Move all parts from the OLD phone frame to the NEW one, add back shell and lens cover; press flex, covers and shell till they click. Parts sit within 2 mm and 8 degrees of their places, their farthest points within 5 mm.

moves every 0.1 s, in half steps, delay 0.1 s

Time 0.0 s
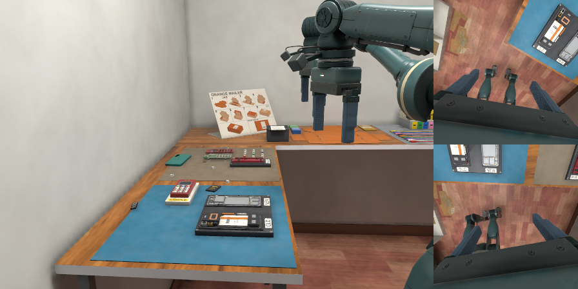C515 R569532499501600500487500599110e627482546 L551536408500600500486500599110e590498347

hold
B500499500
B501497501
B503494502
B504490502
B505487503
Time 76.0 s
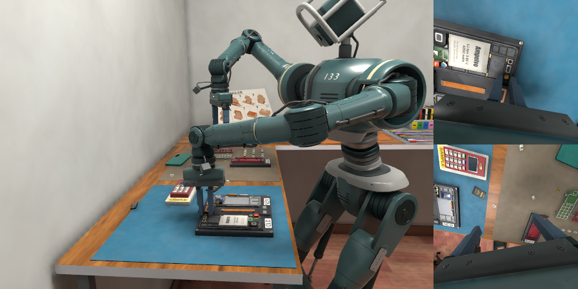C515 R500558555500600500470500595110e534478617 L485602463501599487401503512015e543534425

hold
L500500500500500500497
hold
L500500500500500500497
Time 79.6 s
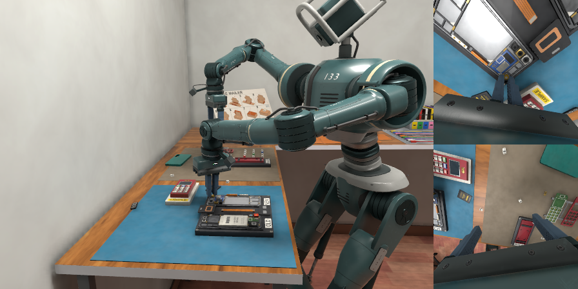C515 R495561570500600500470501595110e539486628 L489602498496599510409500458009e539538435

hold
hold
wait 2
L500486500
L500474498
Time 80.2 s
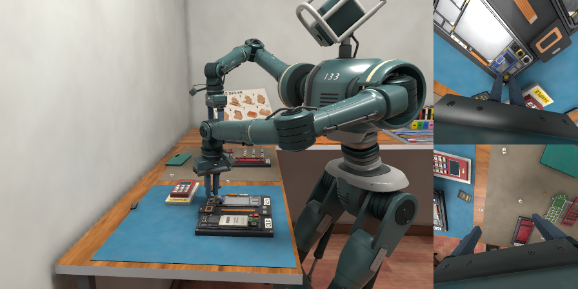C515 R495561570500600499470501595110e539486628 L489602498496599510409500458015e539539435

L499476490498504500500
L499482478496508498500
L495486457492516497500
L493490437488524497500
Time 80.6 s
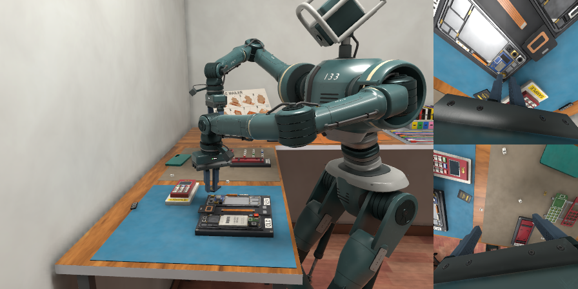C515 R495561570500600499470501595110e539486628 L488597495496600509408500460015e539536434

L491494420487530494500
L490496410485534494500
L491498406482536496500
L490500410482536498500
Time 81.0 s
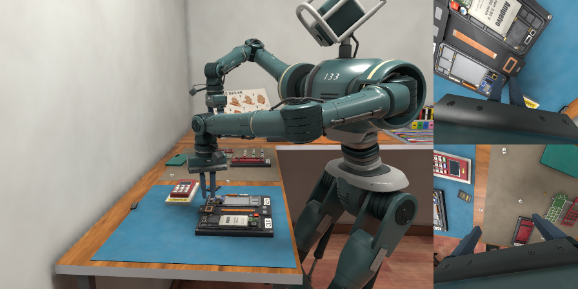C515 R495561570500600499470501595110e539486628 L486596476501600498401501485015e541533429

L489504418484532498500
L492508431486526500500
L496512451490520501500
L497514471494512499500
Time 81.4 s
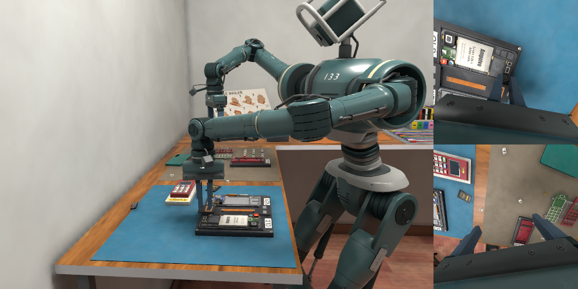C515 R495561570500600499470501595110e539486628 L485596461500599488400501505015e544530423

L498512486
L498508496
hold
hold
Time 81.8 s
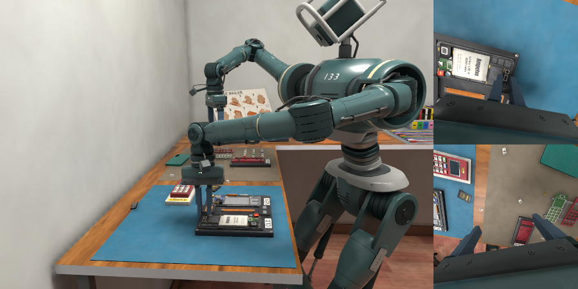C515 R495561570500600499470501595110e539486628 L484599457500599485401502511015e544531422

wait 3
L500504500
L500510500
L500512500
L500512500
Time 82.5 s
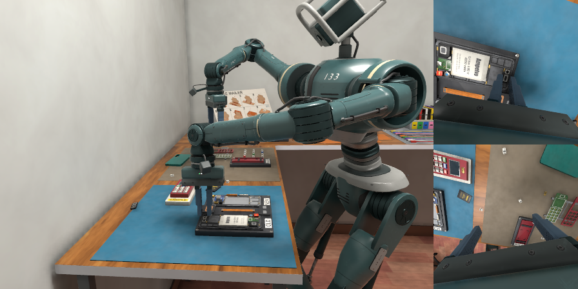C515 R495561570500600499470501595110e539486628 L484599457500599485401502510015e544532422

L500508500
L500504500
L500502500500500502500
L500502500500500502497
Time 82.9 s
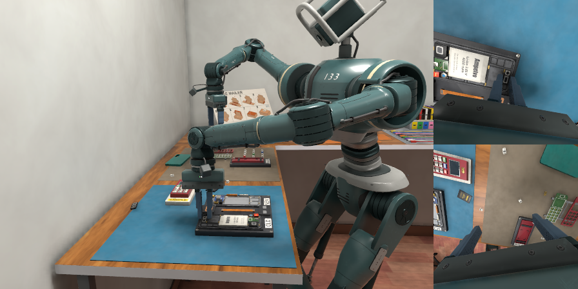C515 R495561570500600500470501595110e539486628 L484602457500599485401502510015e544533423

L500500500
L500500500500500500497
hold
L500500500500500500497
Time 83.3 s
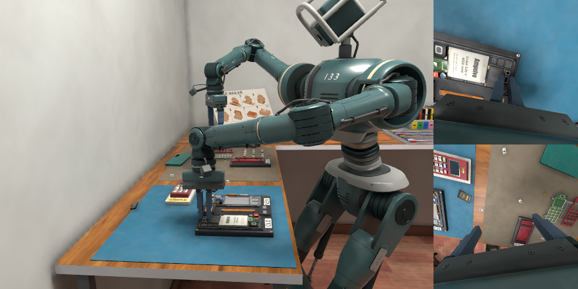C515 R495561570500600499470501595110e539486628 L484602457499599485401501510010e544533422

hold
hold
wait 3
L500486500
L500474502
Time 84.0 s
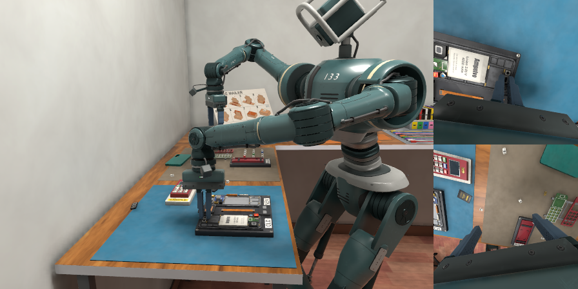C515 R495561570500600499470501595110e539486628 L484602457499599485401501510008e544533422

L501474512500500498500
L503482525502500496500
L506486549507500495500
L510490572509500495500
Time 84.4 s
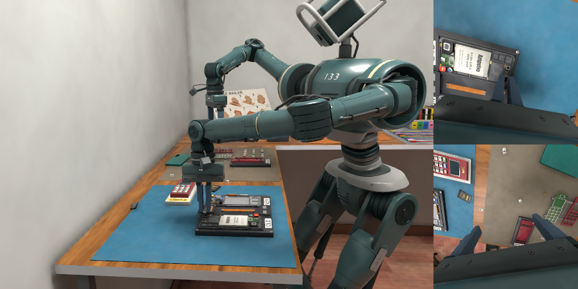C515 R495561570500600500470501595110e539486628 L484597459500599485401502510008e543530423

L512494592509502493500
L513498600509502491500
L513504594511500491500
L511508580509500493500
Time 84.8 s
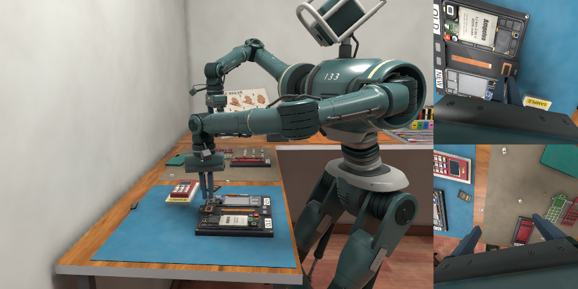C515 R495561570500600500470500595110e539486628 L487595478506600492401507512008e539531433

L508512557507502495500
L504516535504502496500
L502514514
L502508504
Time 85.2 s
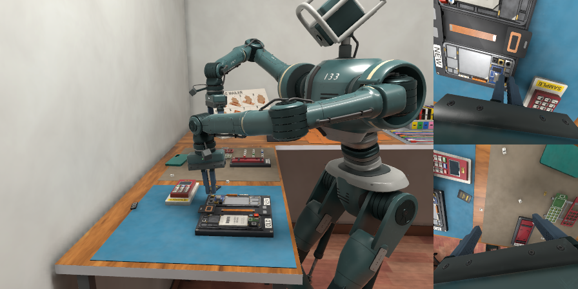C515 R495561570500600500470501595110e539486628 L488598491510599497401510513008e536534441

hold
hold
hold
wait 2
L498504500
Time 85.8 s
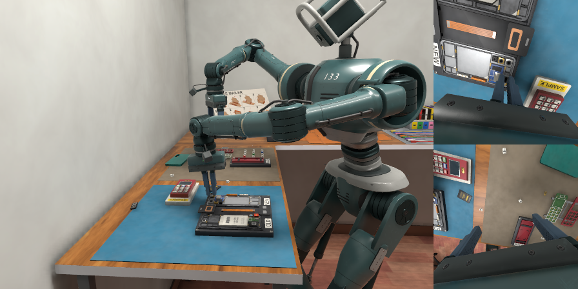C515 R495561570500600499470501595110e539486628 L489599492510599498401510513008e536535441

L498510500
L500514500
L500512500
L500508500
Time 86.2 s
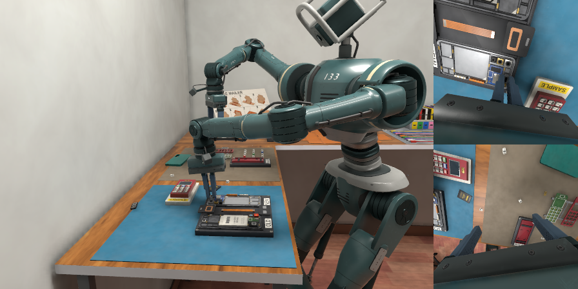C515 R495561570500600499470501595110e539486628 L489601492510599498401510513008e536536442

L500506500
hold
hold
L500502500500500500505
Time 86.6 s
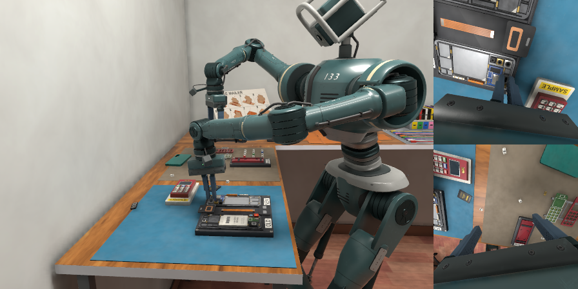C515 R495561570500600499470501595110e539486628 L489602492510599498401510513008e536536442

hold
hold
hold
hold
hold
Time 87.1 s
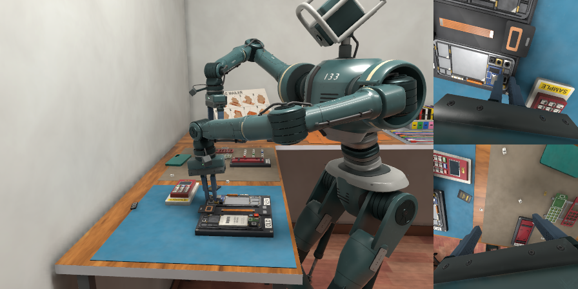C515 R495561570500600499470501595110e539486628 L488602492510599498401510513013e536536442

L502486498
L500476498
L499476490502500500500
L496482479504500500500
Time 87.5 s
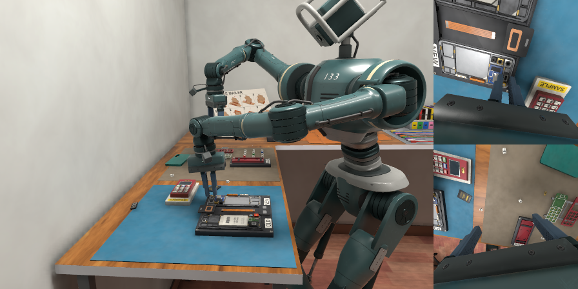C515 R495561570500600499470501595110e539486628 L489599492510599498401510513013e536535441

L494484461506500503500
L492488443508498503500
L490492426510498503500
L489496418511500505500
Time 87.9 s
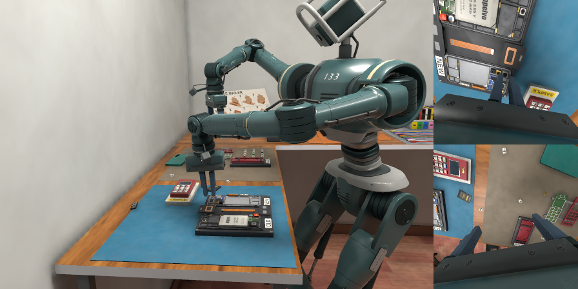C515 R495561570500600499470501595110e539486628 L487596482508600503401508513013e539534433

L490500414511500505500
L489502416511498505500
L491504424512498503500
L491508435510500503500
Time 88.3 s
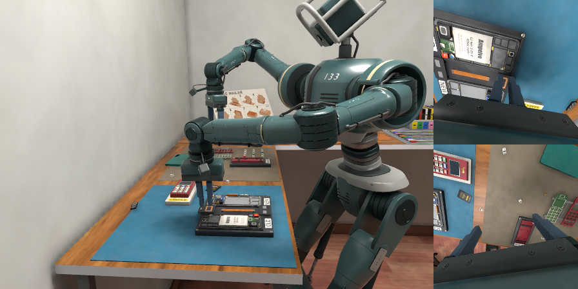C515 R495561570500600499470501595110e539486628 L485596465504599511401503513013e546534420

L493512453506500503500
L497514471504500502500
L497512488
L498508496
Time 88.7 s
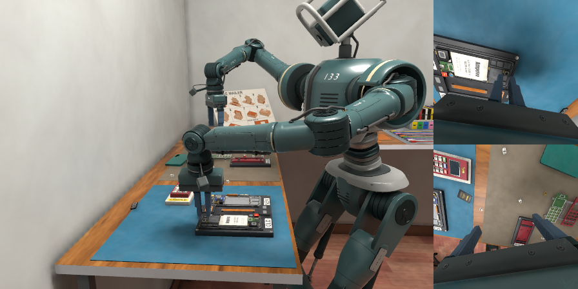C515 R495561570500600499470501595110e539486628 L484598454502599517401500513013e550536414

hold
hold
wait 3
L500504502
L500510502
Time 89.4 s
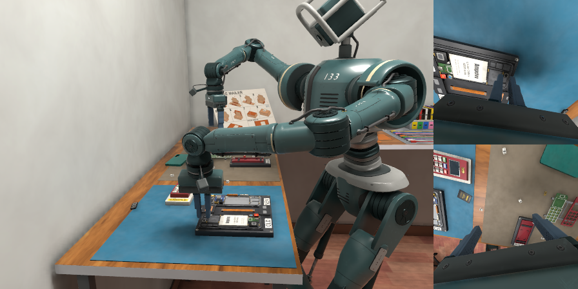C515 R495561570500600499470501595110e539486628 L484599454502599516401500513013e551537414

L500514500
L500512500
L500508500
L500504500500502500500
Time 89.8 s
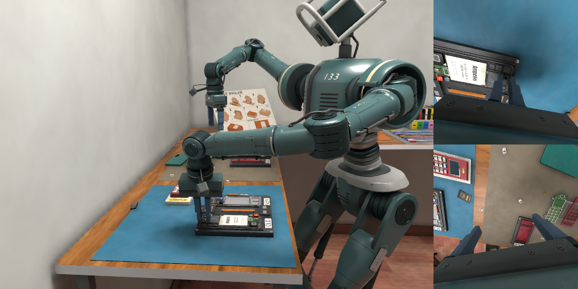C515 R495561570500600500470501595110e539486628 L484602454502599516401500513013e550538415

L500502500
hold
hold
L500500500500500500497
hold
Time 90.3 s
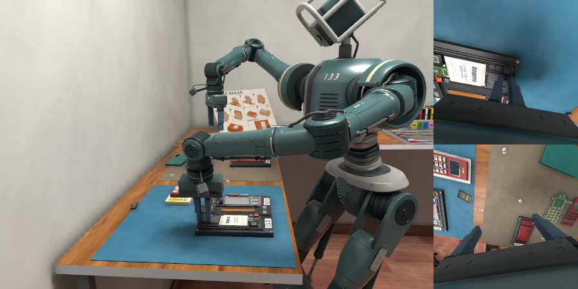C515 R495561570500600500470501595110e539486628 L484602454502599516401500513013e550538415

L500500500500500500497
hold
hold
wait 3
L500488500
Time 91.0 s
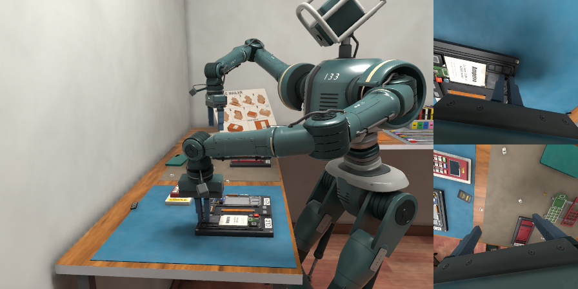C515 R495561570500600499470501595110e539486628 L484602454502599516401500513008e550538415

L500476502
L501474512
L503480525
L507484547
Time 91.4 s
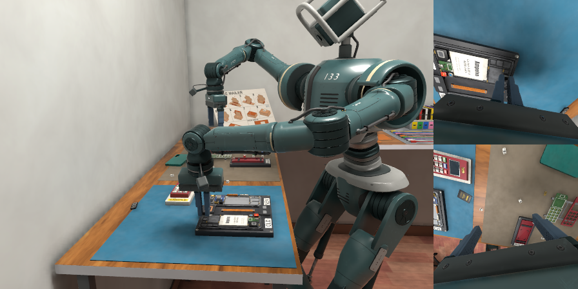C515 R495561570500600499470501595110e539486628 L484598456502599516401500513008e550536415

L510488570
L514494590
L513498598
L514502592
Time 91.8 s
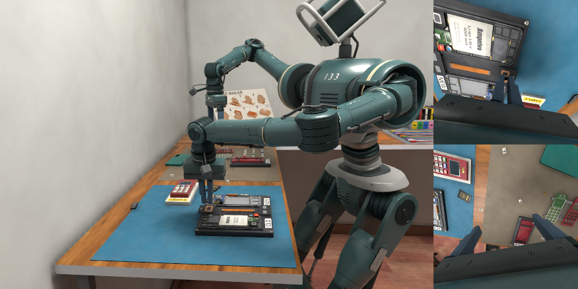C515 R495561570500600500470501595110e539486628 L486596472502599516401500514008e547536419

L513508580
L508512557
L504514535
L502512514
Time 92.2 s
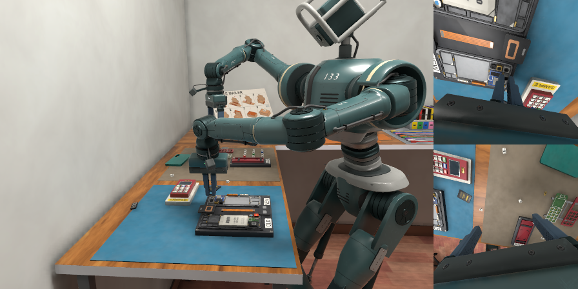C515 R495561570500600500470501595110e539486628 L488597488502599516401500513008e542537428

L502508504
L500504500
hold
hold
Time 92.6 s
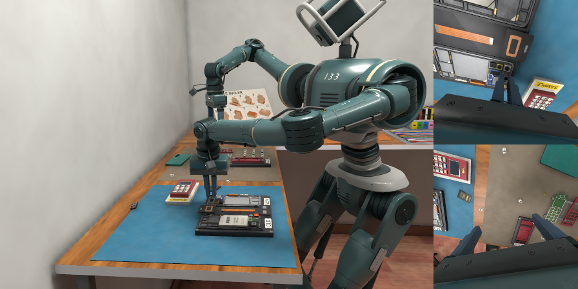C515 R495561570500600500470500595110e539486628 L489599489502599516401500513008e542538429

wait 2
L500506500
L500510500
L500512500
L500510500
L500508500
